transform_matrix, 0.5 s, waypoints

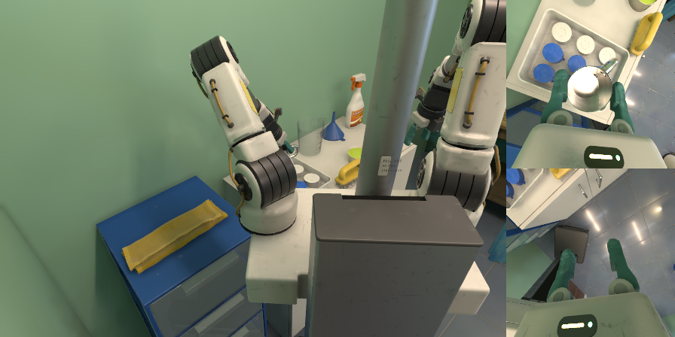R 408 -239 232, 19 10 -98, 44 -90 -1, 48. L 519 160 133, 48 -31 -82, -55 -84 -1, 62. Camera -457 126 748, 80 12 -59, 10 -99 -6
right matrix: 0.878 0.439 0.188 0.408 0.428 -0.898 0.099 -0.239 0.213 -0.007 -0.977 0.232; gripper: 0.048
left matrix: 0.683 -0.548 0.483 0.519 -0.451 -0.837 -0.310 0.160 0.574 -0.006 -0.819 0.133; gripper: 0.062

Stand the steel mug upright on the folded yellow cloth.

right matrix: 0.878 0.439 0.189 0.407 0.428 -0.898 0.099 -0.238 0.213 -0.006 -0.977 0.233
left matrix: 0.761 -0.371 0.533 0.402 -0.303 -0.929 -0.214 0.323 0.574 0.001 -0.819 0.136; gripper: 0.052
